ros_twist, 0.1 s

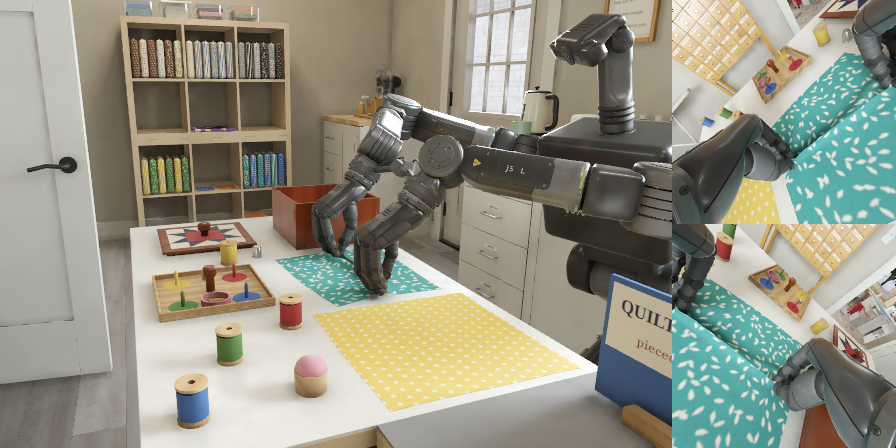R 644 -196 14, 0 0 -100, 100 -9 0, 0, tips 16 37 123, 21 48 125, 6 46 124, -13 47 121, -28 49 109. L 677 -12 15, -1 0 -100, -97 26 0, 0, tips 14 -37 126, 21 -49 125, 5 -48 125, -12 -47 122, -28 -49 109. Base. Camera 1148 654 328, -49 -83 -25, -86 51 0

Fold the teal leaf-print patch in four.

right_twist: {linear: {x: 0.000, y: 0.000, z: 0.000}, angular: {x: 0.00, y: 0.00, z: 0.00}}
right_gripper: {position: 0.000}
right_thumb: {thumb_x: 0.000, thumb_y: 0.000, thumb_z: 0.000}
right_index: {index_x: 0.000, index_y: 0.000, index_z: 0.000}
right_middle: {middle_x: 0.000, middle_y: 0.000, middle_z: 0.000}
right_ring: {ring_x: 0.000, ring_y: 0.000, ring_z: 0.000}
right_little: {little_x: 0.000, little_y: 0.000, little_z: 0.000}
left_twist: {linear: {x: 0.000, y: 0.000, z: 0.000}, angular: {x: 0.00, y: 0.00, z: 0.00}}
left_gripper: {position: 0.000}
left_thumb: {thumb_x: 0.000, thumb_y: 0.000, thumb_z: 0.000}
left_index: {index_x: 0.000, index_y: 0.000, index_z: 0.000}
left_middle: {middle_x: 0.000, middle_y: 0.000, middle_z: 0.000}
left_ring: {ring_x: 0.000, ring_y: 0.000, ring_z: 0.000}
left_little: {little_x: 0.000, little_y: 0.000, little_z: 0.000}
cmd_vel: {linear: {x: 0.000, y: 0.000}, angular: {z: 0.00}}
